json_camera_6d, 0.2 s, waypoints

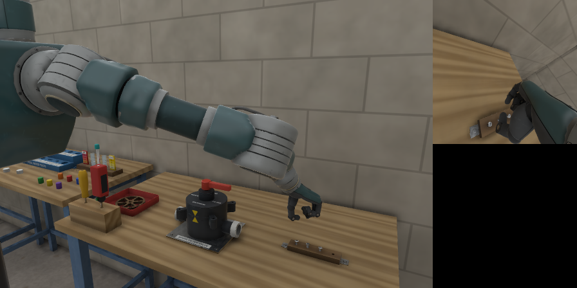R 265 235 907, 2 97 23, 96 -9 28, 10, tips 18 29 106, 18 65 108, 6 43 74, -10 40 66, -21 39 60. Base. Camera 538, -1 -97 -24
{"arm": {"position": [0.265, 0.235, 0.907], "rotation": [-0.289, -0.213, 0.933, 0.957, -0.086, 0.276], "gripper": 0.010, "thumb": [0.018, 0.029, 0.106], "index": [0.018, 0.065, 0.108], "middle": [0.006, 0.043, 0.074], "ring": [-0.010, 0.040, 0.066], "little": [-0.021, 0.039, 0.060]}, "base": [0.000, 0.000, 0.000]}

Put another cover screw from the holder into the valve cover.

{"arm": {"position": [0.297, 0.254, 0.874], "rotation": [-0.265, -0.227, 0.937, 0.964, -0.071, 0.255], "gripper": 0.010, "thumb": [0.018, 0.029, 0.106], "index": [0.018, 0.064, 0.108], "middle": [0.006, 0.043, 0.074], "ring": [-0.010, 0.040, 0.066], "little": [-0.021, 0.039, 0.060]}, "base": [0.000, 0.000, 0.000]}
